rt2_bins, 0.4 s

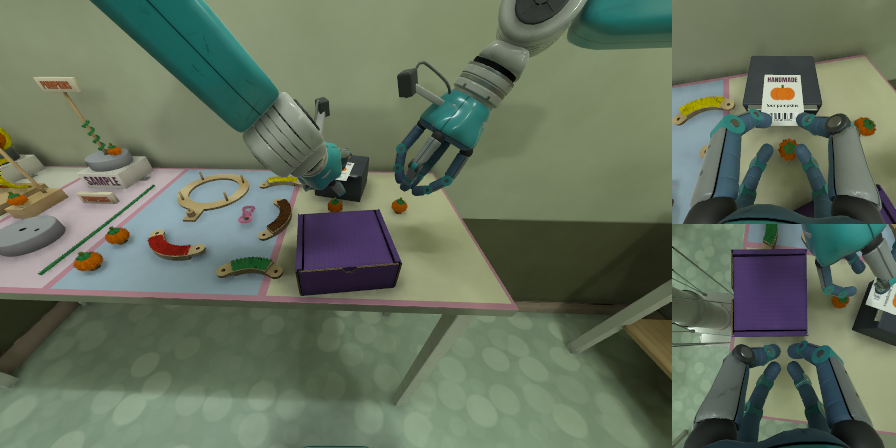R 470 -116 924, -4 43 -90, 76 -57 -30, 15, tips 0 -15 123, 15 0 123, 0 14 123, -15 0 123. L 584 12 878, 76 -22 -62, 23 -79 57, 40, tips 0 27 123, 27 0 123, 0 -27 123, -27 0 123. Base. Head 0 40. Camera 161 0 1100, 76 0 -64, 0 -100 0

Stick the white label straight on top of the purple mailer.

0 128 128 128 128 128 128 224 128 128 128 128 128 128 128 128 128 128 128 128 146 125 117 128 128 130 173 128 128 128 128 128 128 128 128 128 128 128 128 128 128 128 128 128
